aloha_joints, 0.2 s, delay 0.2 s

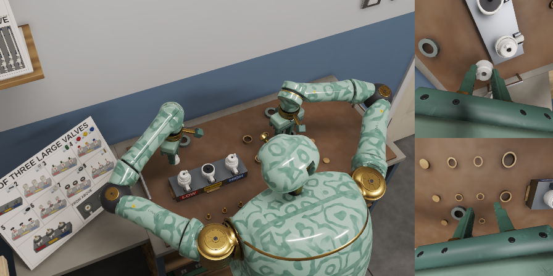R joints 126 45 -89 120 -110 117 27, 445 -168 144, 0 0 -100, -18 98 0, 39. L joints 110 45 -74 106 148 -137 -14, 518 212 135, 1 1 -100, -78 62 -1, 28. Torso joints 177. Base. Camera -351 480 1348, 58 -26 -78, -40 -91 1
[1.914, 0.778, -1.284, 1.845, 2.585, -2.386, -0.251, 0.26, 2.197, 0.779, -1.550, 2.097, -1.926, 2.049, 0.466, 0.35, 0.177, 0.000, 0.000, 0.000]

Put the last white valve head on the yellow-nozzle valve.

[1.940, 0.644, -1.282, 1.948, 2.633, -2.359, -0.686, 0.00, 2.195, 0.780, -1.551, 2.098, -1.927, 2.047, 0.466, 0.35, 0.178, 0.000, 0.000, 0.000]
